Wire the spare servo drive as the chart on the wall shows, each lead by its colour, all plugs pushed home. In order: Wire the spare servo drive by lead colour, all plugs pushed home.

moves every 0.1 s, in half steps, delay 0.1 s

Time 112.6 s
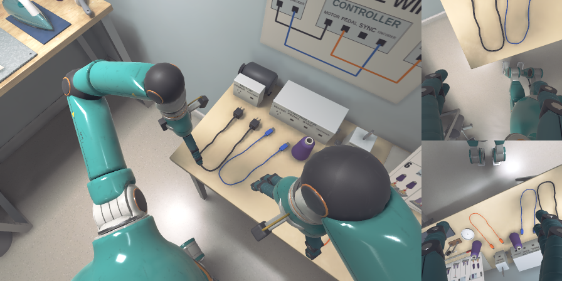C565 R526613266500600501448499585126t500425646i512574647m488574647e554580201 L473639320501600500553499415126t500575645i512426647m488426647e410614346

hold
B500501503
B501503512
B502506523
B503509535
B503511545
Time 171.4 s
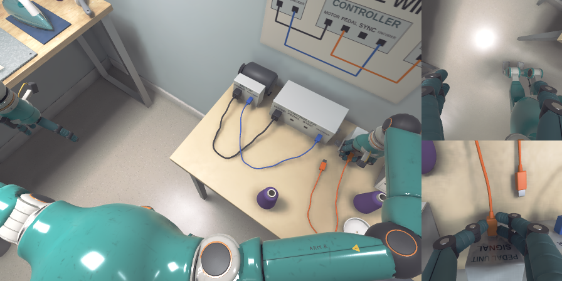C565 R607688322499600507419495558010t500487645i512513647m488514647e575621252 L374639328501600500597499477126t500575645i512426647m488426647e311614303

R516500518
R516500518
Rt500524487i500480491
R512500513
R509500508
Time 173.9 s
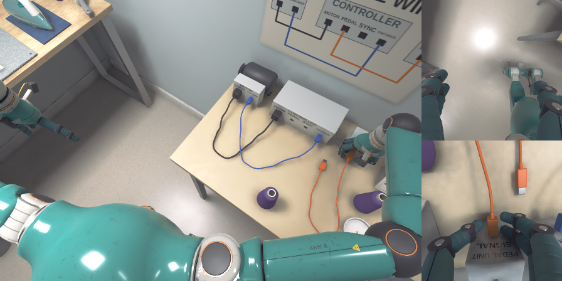C565 R608687323499600508419495558024t500479646i512520647m488520647e575621252 L374639328501600500597499477126t500575645i512426647m488426647e311614303

R465464487499494498500
R440466480497490497500t500497500i500503500m500503500
R425486478497484497500
R423510478497480497500
R443532483495482497500
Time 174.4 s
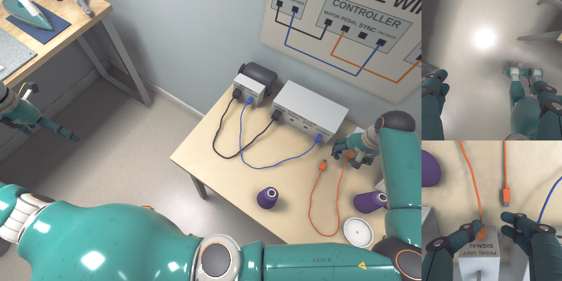C565 R596680319501600507415498552028t500477646i512522647m488522647e574618243 L374639328501600500597499477126t500575645i512426647m488426647e311614303

R464542491498488499500
R484540496498494501500
R495528497
R498514499
R500504500
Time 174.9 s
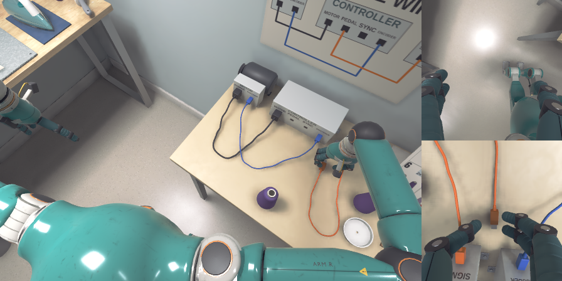C565 R587689316503600504410500544030t500476646i512523647m488523647e574618241 L374639328501600500597499477126t500575645i512426647m488426647e311614303

hold
hold
R499512504500506500500t500501500i500499500m500499500
R498524509500512500500t500507498i500494498m500494498
R498530507500510500500t500503500i500497500m500497500
R498528501500508500500t500509497i500493498m500493498
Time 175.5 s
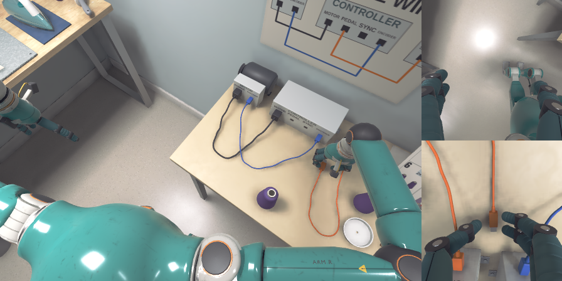C565 R587692317503600504412500548027t500477645i512522647m488522647e575619242 L374639328501600500597499477126t500575645i512426647m488426647e311614303

R500520500t500499501i500501501m500501501
R500514500m500501500
R500508500
Ri500501500
Rt500499500m500501500
